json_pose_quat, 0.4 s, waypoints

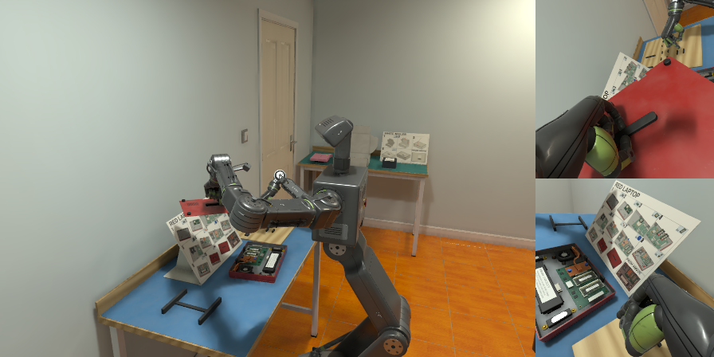R 439 -271 143, -23 29 -93, 79 61 -1, 0, tips 21 44 80, 17 47 124, 6 44 74, -10 40 66, -22 39 60. L 451 192 362, -1 1 -100, -65 76 1, 2, tips 18 -36 106, 19 -61 108, 6 -45 62, -10 -43 56, -22 -42 51. Base. Camera -201 1395 877, 34 -90 -29, -94 -35 0
{"right": {"position": [0.439, -0.271, 0.143], "rotation": [0.172, -0.434, -0.880, -0.081], "gripper": 0.000, "thumb": [0.021, 0.044, 0.080], "index": [0.017, 0.047, 0.124], "middle": [0.006, 0.044, 0.074], "ring": [-0.010, 0.040, 0.066], "little": [-0.022, 0.039, 0.060]}, "left": {"position": [0.451, 0.192, 0.362], "rotation": [0.002, 0.347, -0.938, -0.005], "gripper": 0.002, "thumb": [0.018, -0.036, 0.106], "index": [0.019, -0.061, 0.108], "middle": [0.006, -0.045, 0.062], "ring": [-0.010, -0.043, 0.056], "little": [-0.022, -0.042, 0.051]}, "base": [0.000, 0.000, 0.000]}

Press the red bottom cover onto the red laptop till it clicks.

{"right": {"index": [0.017, 0.048, 0.125]}, "left": {"position": [0.430, 0.116, 0.357], "rotation": [-0.002, 0.490, -0.872, -0.003], "gripper": 0.000, "thumb": [0.019, -0.044, 0.101], "index": [0.020, -0.052, 0.104]}}
